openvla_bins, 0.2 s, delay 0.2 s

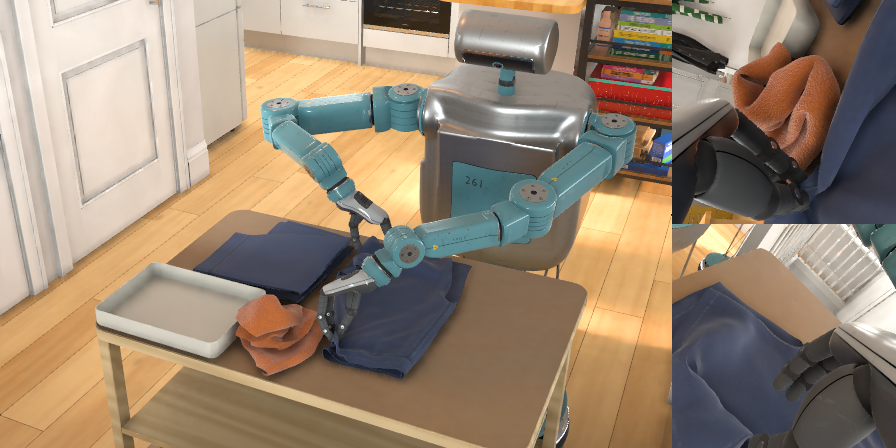R 77 52 1897, 3 88 48, 91 17 -38, 43, tips 15 18 124, 21 76 125, 4 76 125. L -4 214 1704, -18 98 7, 98 18 -7, 0, tips 15 -37 126, 23 -51 126, 5 -50 127. Base. Camera 1829, 0 -88 -47

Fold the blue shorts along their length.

128 124 133 127 124 128 115 128 128 128 128 128 128 128 128 128 128 128 128 128 128 128 0 128 128 128 128 128 128 128 128 128 128 128 128
